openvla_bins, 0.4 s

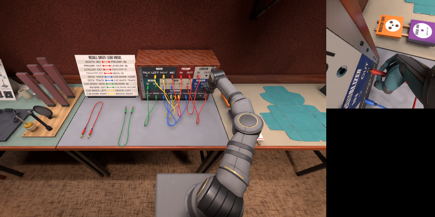R 275 -128 883, -49 -2 87, 75 51 43, 1, tips 13 29 90, 16 47 92, 6 38 53. Base. Head 0 49. Camera 710, 0 -66 -75

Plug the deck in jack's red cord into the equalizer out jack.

127 121 135 128 128 128 0 129 132 125 129 125 124 128 128 127 128 128 128 128 128
